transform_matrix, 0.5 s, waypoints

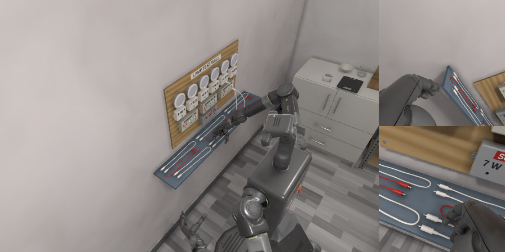R 466 -267 929, -13 42 -90, 99 0 -14, 48, tips 15 4 123, 15 89 124, 6 44 74, -10 40 66, -21 39 60. L 242 286 1010, 36 -93 -6, -88 -36 32, 96, tips 15 12 123, 21 -106 124, 4 -106 125, -13 -107 122, -28 -104 102. Base. Camera -174 730 2149, 49 -54 -68, -77 -64 -5
right matrix: 0.061 0.989 -0.131 0.466 0.906 0.000 0.423 -0.267 0.418 -0.145 -0.897 0.929; gripper: 0.048; thumb: 0.015 0.004 0.123; index: 0.015 0.089 0.124; middle: 0.006 0.044 0.074; ring: -0.010 0.040 0.066; little: -0.021 0.039 0.060
left matrix: 0.322 -0.875 0.361 0.242 0.065 -0.360 -0.931 0.286 0.945 0.323 -0.059 1.010; gripper: 0.096; thumb: 0.015 0.012 0.123; index: 0.021 -0.106 0.124; middle: 0.004 -0.106 0.125; ring: -0.013 -0.107 0.122; little: -0.028 -0.104 0.102
base: 0.000 0.000 0.000

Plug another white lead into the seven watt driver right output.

right matrix: 0.060 0.990 -0.129 0.466 0.905 0.000 0.425 -0.241 0.420 -0.142 -0.896 0.902; thumb: 0.015 0.005 0.123
left matrix: 0.322 -0.875 0.361 0.243 0.066 -0.360 -0.931 0.286 0.944 0.323 -0.058 1.009
